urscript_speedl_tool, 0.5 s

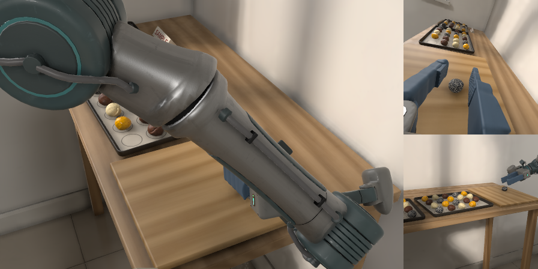R 101 481 566, -25 34 91, 97 1 26, 46. Camera 555, 0 59 80, 100 0 0

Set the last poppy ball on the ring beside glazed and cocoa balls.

speedl(in_tool([-0.003, 0.001, 0.001, -0.01, -0.01, 0.01]), a=5)
rq_move(124)
